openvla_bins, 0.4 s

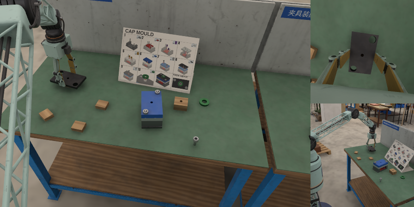R -486 -149 1370, -2 70 72, 34 -67 66, 99. Base. Camera 943, 2 -70 -71

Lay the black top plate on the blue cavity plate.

182 130 95 128 148 149 130 128 128 128
